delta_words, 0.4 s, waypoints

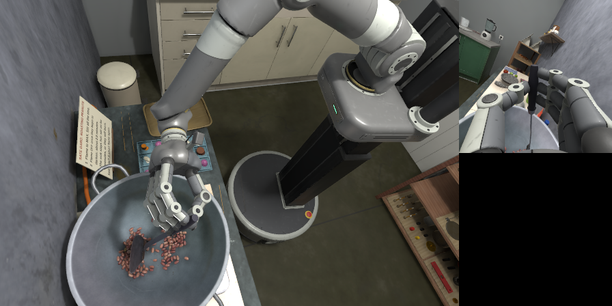R -6 509 130, 18 -6 -98, -88 -46 -13, 9, tips 0 -22 175, 30 11 178, 0 11 178, -30 11 177. Base. Camera 950, 16 86 49, 98 -18 0

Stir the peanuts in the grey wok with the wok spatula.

R left 22 down 12 away 1 tipaway 5 tipleft 5 close 9t500529486i500483492m500481491r500486494
